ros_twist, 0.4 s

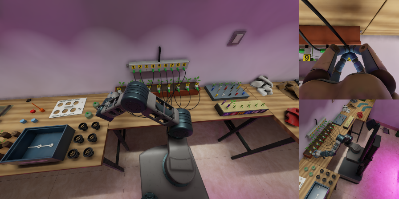R 595 333 113, 82 -3 -58, 43 69 58, 1, tips 0 -10 158, 12 0 159, 0 10 154, -11 0 155. Base. Head -8 50. Camera 11 152 724, 64 -9 -76, -14 -99 0

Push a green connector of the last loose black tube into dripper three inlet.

twist: {linear: {x: -0.006, y: 0.009, z: 0.002}, angular: {x: 0.00, y: 0.00, z: 0.02}}
gripper: {position: 0.000}
thumb: {thumb_x: 0.000, thumb_y: 0.009, thumb_z: -0.005}
index: {index_x: -0.013, index_y: 0.000, index_z: -0.008}
middle: {middle_x: 0.000, middle_y: -0.013, middle_z: -0.008}
ring: {ring_x: 0.012, ring_y: 0.000, ring_z: -0.007}
cmd_vel: {linear: {x: 0.000, y: 0.000}, angular: {z: 0.000}}
head: {pan: 0.00, tilt: 0.00}
